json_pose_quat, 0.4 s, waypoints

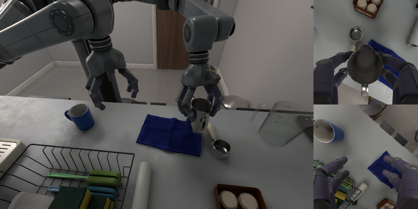R 652 -159 175, 1 0 -100, 14 99 1, 97, tips 22 -58 176, 22 58 176, -22 58 176, -22 -58 176. L 874 51 129, 32 -12 -94, -36 -93 0, 58, tips 22 38 176, 22 -40 176, -22 -42 176, -22 40 175. Camera 1064 -288 510, -58 44 -68, 62 78 -2
{"right": {"position": [0.652, -0.159, 0.175], "rotation": [0.006, 0.073, 0.997, 0.003], "gripper": 0.097, "thumb": [0.022, -0.058, 0.176], "index": [0.022, 0.058, 0.176], "middle": [-0.022, 0.058, 0.176], "ring": [-0.022, -0.058, 0.176]}, "left": {"position": [0.874, 0.051, 0.129], "rotation": [0.032, 0.969, -0.178, 0.171], "gripper": 0.058, "thumb": [0.022, 0.038, 0.176], "index": [0.022, -0.040, 0.176], "middle": [-0.022, -0.042, 0.176], "ring": [-0.022, 0.040, 0.175]}}

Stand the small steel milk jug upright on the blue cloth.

{"right": {"position": [0.613, -0.201, 0.171], "rotation": [0.003, -0.077, 0.997, 0.003], "thumb": [0.022, -0.059, 0.176]}, "left": {"position": [0.862, 0.006, 0.106], "rotation": [0.044, 0.952, -0.251, 0.170], "gripper": 0.043, "thumb": [0.021, 0.023, 0.172], "index": [0.023, -0.019, 0.171], "middle": [-0.021, -0.019, 0.171], "ring": [-0.021, 0.019, 0.170]}}
